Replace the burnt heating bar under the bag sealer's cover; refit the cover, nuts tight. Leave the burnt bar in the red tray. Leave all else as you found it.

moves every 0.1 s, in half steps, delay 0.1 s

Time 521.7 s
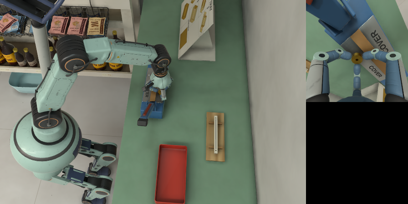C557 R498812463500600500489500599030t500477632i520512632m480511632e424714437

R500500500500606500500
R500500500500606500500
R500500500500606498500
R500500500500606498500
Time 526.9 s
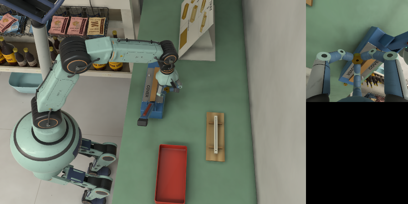C557 R507803459500600500401500517021t500482632i517508632m485509632e426715436

R570538459498604498500
R564550460498606498500
R555560465500606498500
R547568468500602498500
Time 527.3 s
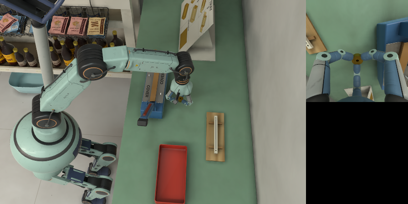C557 R521812451499600500442500581021t500482632i516509632m484509632e438725436

R534570474498584498500
R521564483498556498500
R509548491500528498500
R503534496500510500500t500503498i493497496m507497496
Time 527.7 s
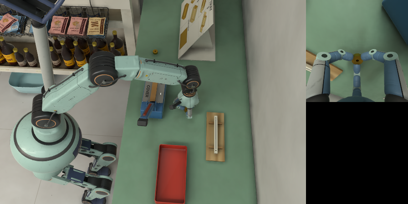C557 R528826446500600500492500600021t500482632i516509632m484509632e447733435

R500522500t500502499i494497497m506498497
R500518502
hold
R500504500
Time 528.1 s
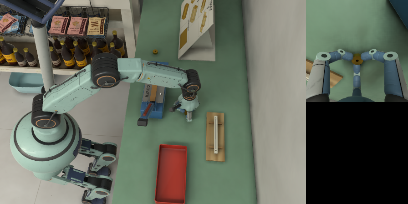C557 R528831446500600500494500600021t500481632i517509632m484509632e449736435

Rt500504498i493497496m507497496
Ri492497495
Ri494497497m506497497
Rt500501500i498499499m502499499
Rt500499500i501500500m499501500
Rt500496500i503502500m497502500
R500502500t500494500i504503500m496503500
R500492500t500490500i509506500m491506500
R498478502500502500500t500493501i507504501m492505501
